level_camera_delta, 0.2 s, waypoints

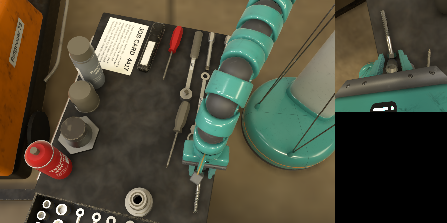R 87 829 163, -4 97 -25, -99 0 15, 40. Camera 846, 0 92 38, 100 0 0

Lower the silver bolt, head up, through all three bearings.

R500500500500500500472
